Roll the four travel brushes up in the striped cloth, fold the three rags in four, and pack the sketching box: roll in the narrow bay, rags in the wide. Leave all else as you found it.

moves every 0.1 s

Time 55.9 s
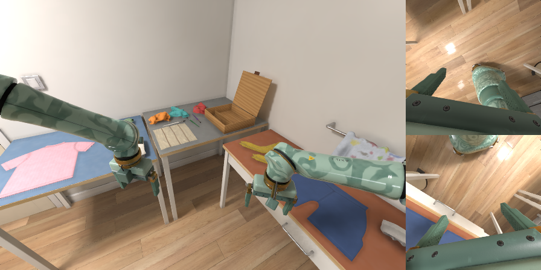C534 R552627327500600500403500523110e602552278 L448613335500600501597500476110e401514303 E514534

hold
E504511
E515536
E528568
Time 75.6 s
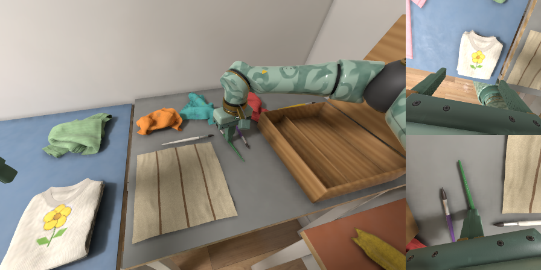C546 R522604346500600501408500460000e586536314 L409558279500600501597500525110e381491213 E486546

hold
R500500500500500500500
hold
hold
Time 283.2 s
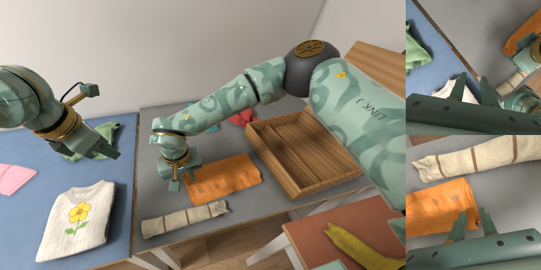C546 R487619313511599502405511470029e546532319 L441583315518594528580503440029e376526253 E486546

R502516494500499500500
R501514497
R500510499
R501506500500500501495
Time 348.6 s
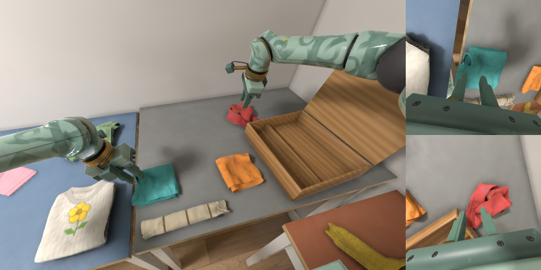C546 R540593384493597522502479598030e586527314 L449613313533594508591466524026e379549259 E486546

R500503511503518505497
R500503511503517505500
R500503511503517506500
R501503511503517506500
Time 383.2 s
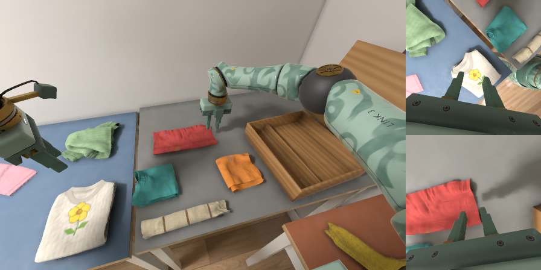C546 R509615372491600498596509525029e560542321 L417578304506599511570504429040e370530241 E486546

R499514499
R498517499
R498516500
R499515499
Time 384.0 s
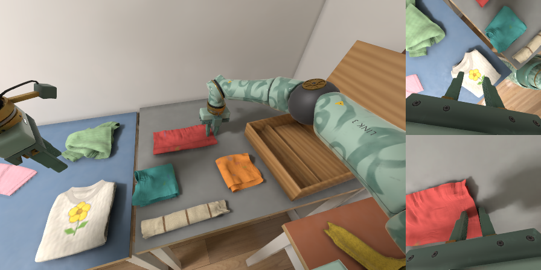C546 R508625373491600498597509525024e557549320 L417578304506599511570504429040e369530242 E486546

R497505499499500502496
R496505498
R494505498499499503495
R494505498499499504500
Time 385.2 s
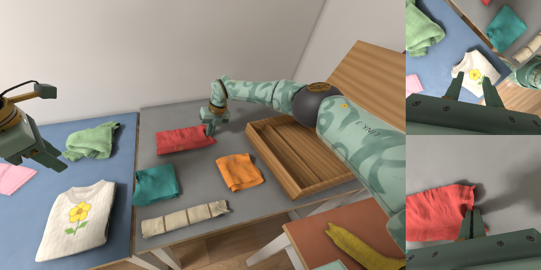C546 R505625372480598496595520524003e560551320 L417578304506599511570504429040e369530242 E486546

R498506498
hold
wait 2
R498499498
R497492498
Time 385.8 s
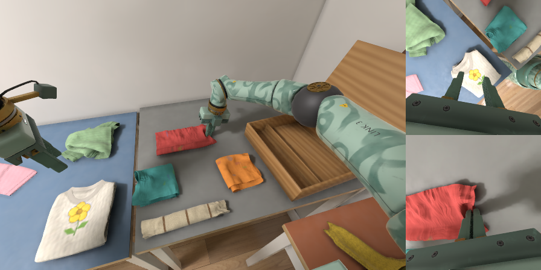C546 R505624372480598495595520524003e560551320 L417578304506599511570503429040e370530241 E486546

R496486498
R496483498501500501500
R496483498
R497485499
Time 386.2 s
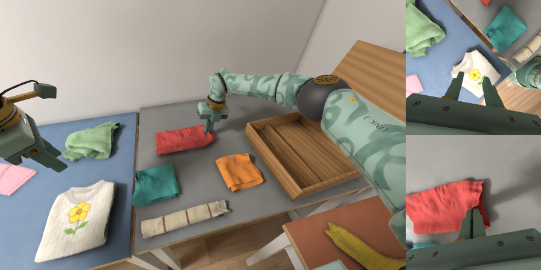C546 R503618371479598496595521524003e561547320 L417578304506599511570504429040e370530241 E486546

R498490499
R499496499
hold
hold
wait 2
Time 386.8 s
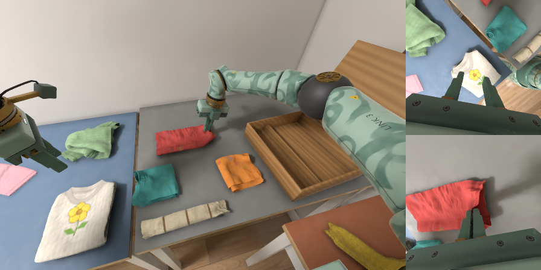C546 R503616371479598496595521524003e561546320 L417578304506599511570503429040e370530241 E486546

R502504500501500498500
R503508500501500496500
R503510500500500495500
R503510500500500495500
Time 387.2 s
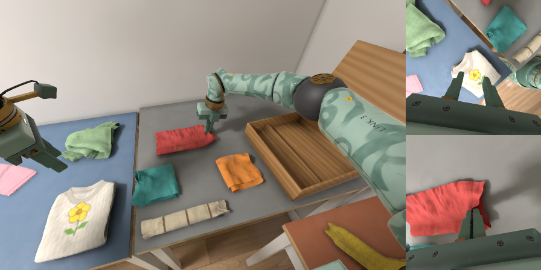C546 R504619371485599496596516524003e559547320 L417578304506599511570504429040e370530241 E486546

R503509500501500496500
R502508500501500496500
R501508500501500496500
R501507500501500497507
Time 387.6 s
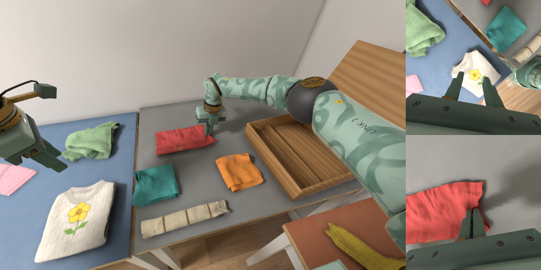C546 R504623371490599498596510525003e556548320 L417578304506599511570504429040e370530241 E486546

R503504500501500498500
R504501500500500499511
R505500501
R505499501500500500510
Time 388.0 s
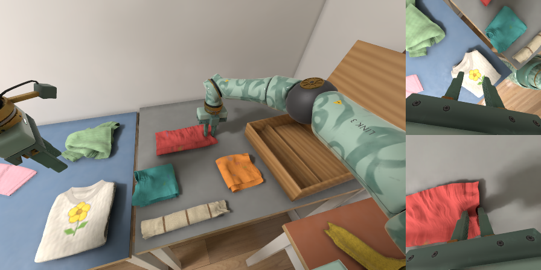C546 R506624372492600498597509525030e556549320 L417578304506599511570504429040e370530241 E486546

R505499501
R504499501
hold
hold
hold
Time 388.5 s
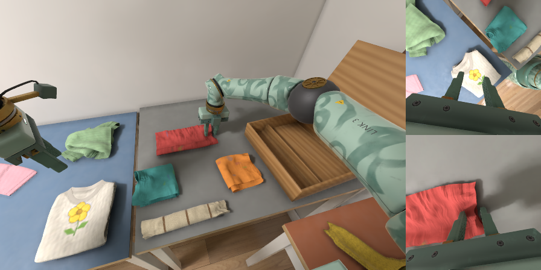C546 R507624372491600498597509525030e557548320 L417578304506599511570503429040e370530241 E486546

R500504499500500501500
R500508499500500502496
R500506499
R498505499499500502494
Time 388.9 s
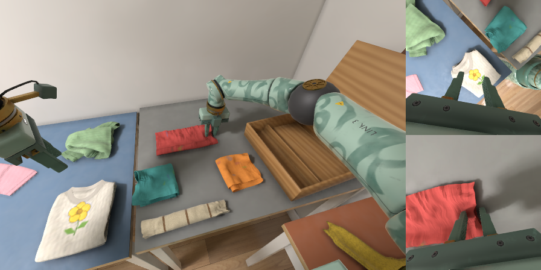C546 R508625373490600498596510524023e557549320 L417578304506599511570504429040e369530242 E486546

R497505498499500502500
R494505498499500503495
R494505497499499504500
R493505497499499505495
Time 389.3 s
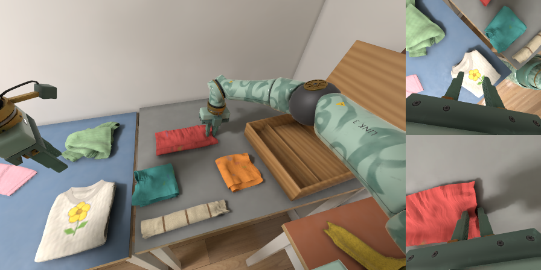C546 R507625372487599497596513525015e558550320 L417578304506599511570504429040e369530242 E486546

R493505497498500506500
R493505498498500506494
R492505497498500505500
R492505498499500505494
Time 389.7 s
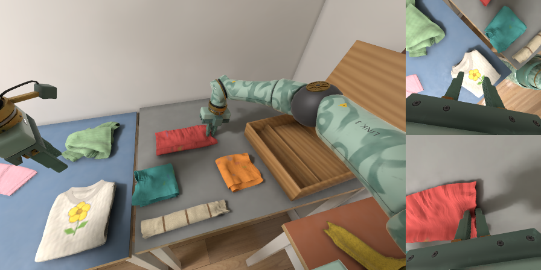C546 R506625372482598496595518524004e559551320 L417578304506599511570504429040e369530242 E486546

R491506497499499504494
R494506498
hold
hold
hold
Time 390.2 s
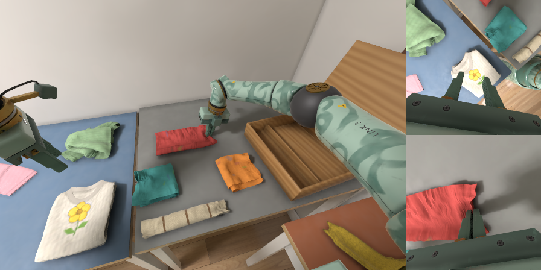C546 R505625372481598495595520524003e559551320 L417578304506599511570504429040e369530242 E486546

hold
hold
R494499497
R493492497
R495486499
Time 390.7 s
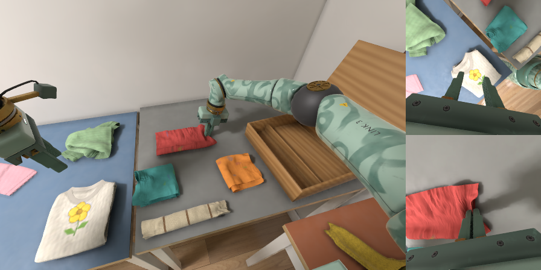C546 R504623371480598495595520525002e559550320 L417578304506599511570503429040e370530241 E486546

R496483499501500501500
R496484498502500501500
R496486498
R498491500
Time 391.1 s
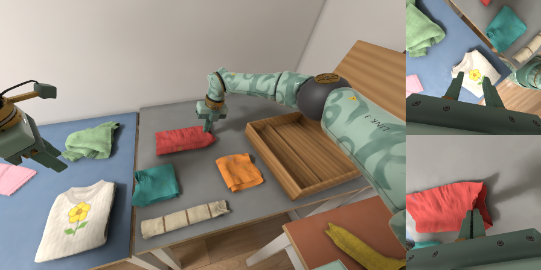C546 R502617371480598497595521525002e561546320 L417578304506599511570504429040e370530241 E486546

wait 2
R500500499
R500500499
R502503500500500499500
R504506501500500497500
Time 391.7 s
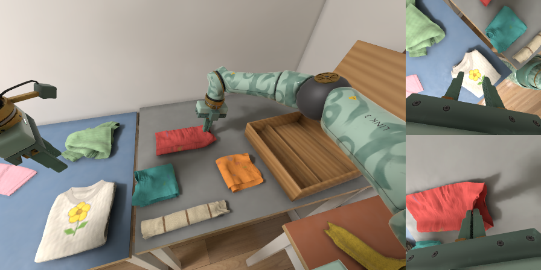C546 R502617371480598496595520525002e560546320 L417578304506599511570504429040e370530241 E486546

R504508501500500496500
R504508501500500496500
R504510501500500496500
R505512501501500496507
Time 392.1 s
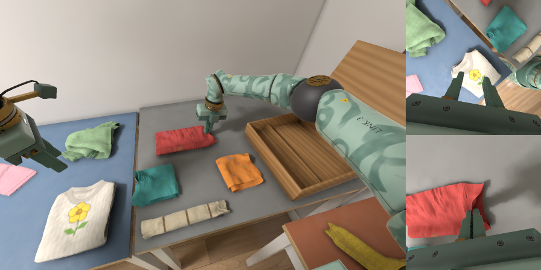C546 R504621371485599496596515525002e557548320 L417578304506599511570504429040e370530241 E486546

R505508501501500497500
R505502501501500498510
R505499502
R505499502500500499509
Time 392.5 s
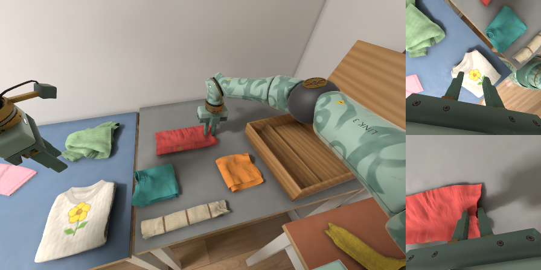C546 R506623372489599497596512525019e557549320 L417578304506599511570504429040e370530241 E486546

R505499502
R505499502500500499500
R503501502
R501503502
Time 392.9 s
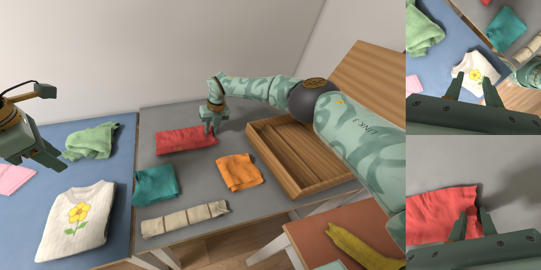C546 R508623373490599497596511525028e556549320 L417578304506599511570504429040e370530241 E486546

hold
R500501500
hold
hold
R498499500501500500507
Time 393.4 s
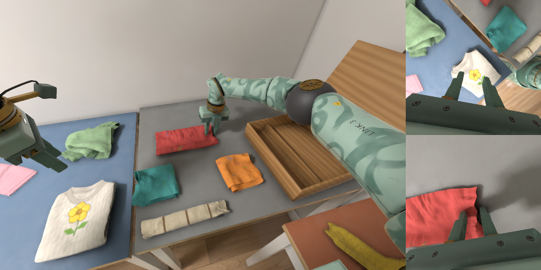C546 R507624374490599497596511525028e556549320 L417578304506599511570504429040e370530241 E486546

R496499500
R497502499500500499500
R499506499500500498495
R498505499500500499500
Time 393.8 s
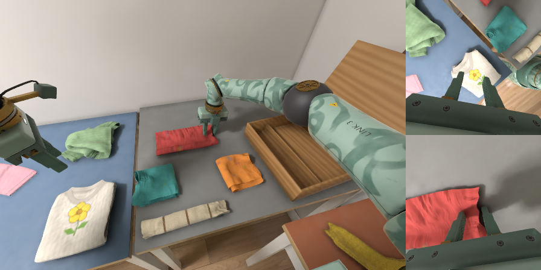C546 R506625374491600498596509525034e554550320 L417578304506599511570504429040e370530241 E486546

R497503499500500501491
R496503499500500502500
R496503499499500503494
R495503498499500504500
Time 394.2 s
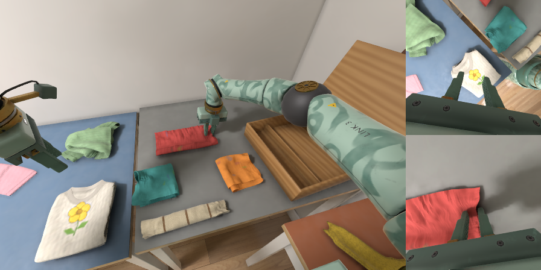C546 R506625374490599498596510525021e554550320 L417578304506599511570504429040e369530241 E486546

R495503498499500504494
R494503498499500504500
R494503498499499505495
R493503498498499506500
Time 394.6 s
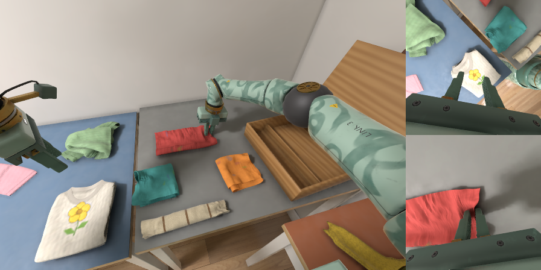C546 R505625374486599497596515524012e555551320 L417578304506599511570504429040e369530242 E486546

R494503499498500507494
R493503498499500505494
R497505498
R497503498
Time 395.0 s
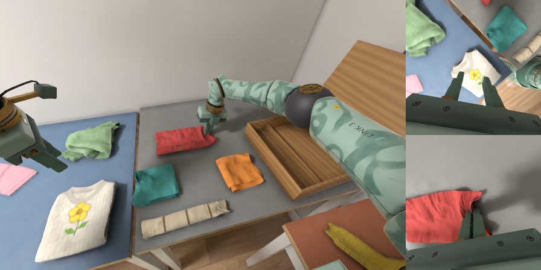C546 R503625373480598495595520524003e556552320 L417578304506599511570504429040e370530241 E486546

hold
hold
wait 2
R498498498
R496492498
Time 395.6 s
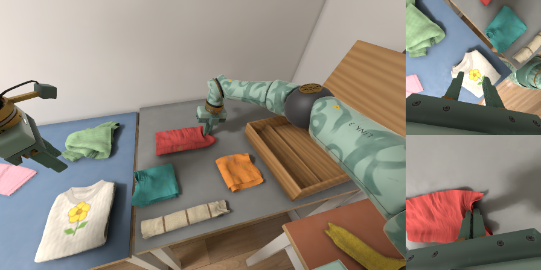C546 R502624373480598495595521525003e556552320 L417578304506599511570503429040e370530241 E486546

R496486499
R497484499501500501500
R497484498
R497486499501500500500
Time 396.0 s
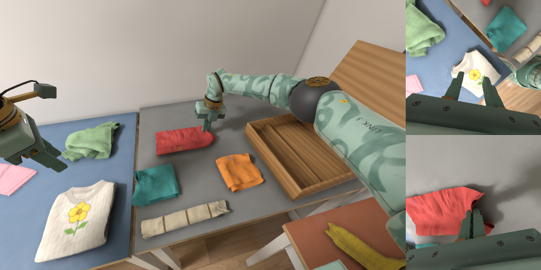C546 R501618372479598496595521525003e557548320 L417578304506599511570504429040e369530241 E486546

R497491499
hold
hold
hold
R496491498502500499500
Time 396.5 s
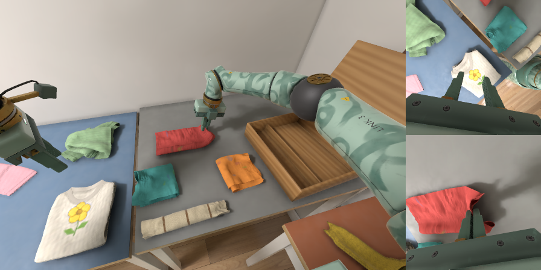C546 R500617372480598496595521525003e557547320 L417578304506599511570503429040e370530241 E486546

R492482497503500498500
R489479497503500498500
R487481497503500497500
R484484496504500497500
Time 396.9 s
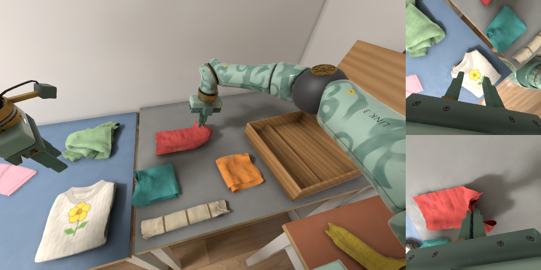C546 R496610371483599501595516526003e556542320 L417578304506599511570504429040e370530241 E486546

R482485495504500497500
R481487494504501497500
R479488494504501497500
R478490494504500497500
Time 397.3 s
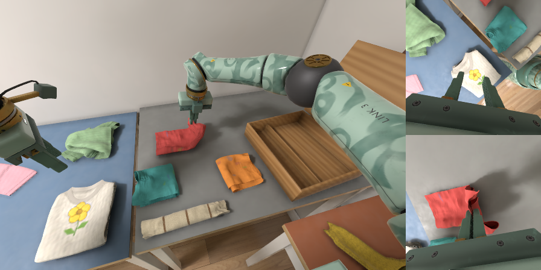C546 R488604369487599507596511525003e550537320 L417578304506599511570504429040e370530241 E486546

R478493494504500497500
R478498494504500497500
R478501494504500498500
R478503494504500498500
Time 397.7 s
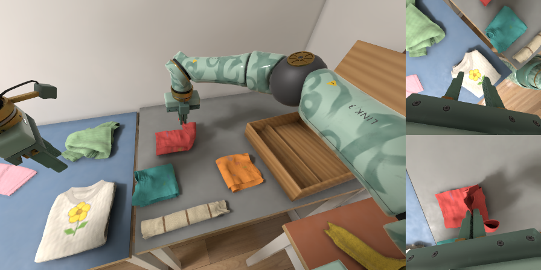C546 R479603367492599512596505526003e542536319 L417578304506599511570504429040e370530241 E486546

R478504494504501498500
R479506494504501498500
R481507494504501498500
R482508495504500498500
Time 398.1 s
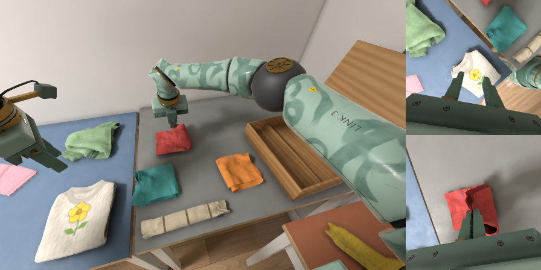C546 R470605364495598518597501525003e533538316 L417578304506599511570504429040e370530241 E486546

R484509495504500498500
R485511495503500499500
R486513496503501499500
R488514497503501498500
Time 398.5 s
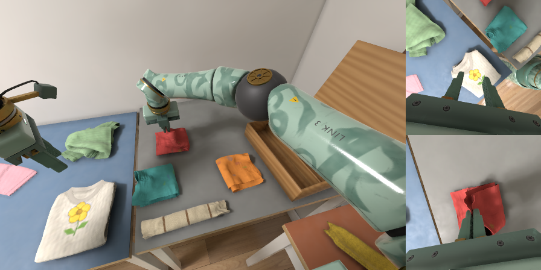C546 R464610363497598522597497524003e525541313 L417578304506599511570504429040e370530241 E486546

R489513497503500498500
R491513497503500499500
R493512497
R495512498502500500500
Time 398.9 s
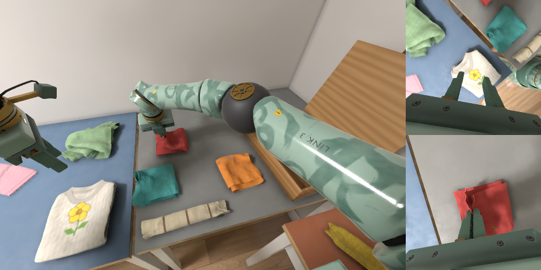C546 R460616362499597526597495523003e520546310 L417578304506599511570504429040e370530241 E486546

R495512498502500500500
R496512499502501500500
R498512499502500499500
R499507499
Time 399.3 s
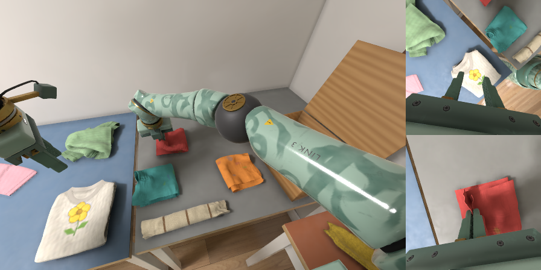C546 R458621361500596528597493523003e517550307 L417578304506599511570503429040e370530241 E486546

hold
hold
hold
R499501499500500501506
R497500499501500501514
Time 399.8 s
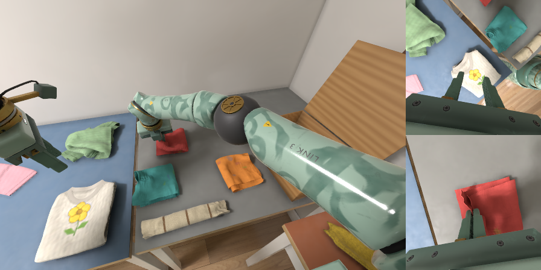C546 R458622361500596529597493523005e517550307 L417578304506599511570503429040e370530241 E486546

R496500499501500501500
R495499499501500501509
R495499498
R495498498500500501503
